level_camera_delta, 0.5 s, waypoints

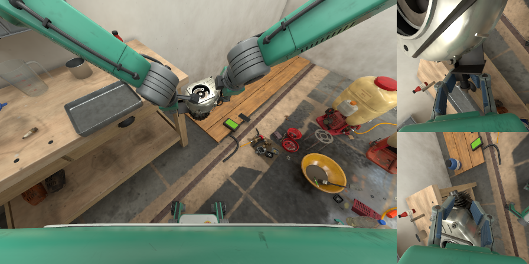R 88 358 406, -8 83 54, 13 55 -82, 35. L -95 389 375, -3 83 55, 15 55 -82, 22. Base. Head 0 57. Camera 1406, 0 84 54, 100 0 0

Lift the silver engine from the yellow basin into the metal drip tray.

R478496499500501506499 L512493501502502495478 B408560656
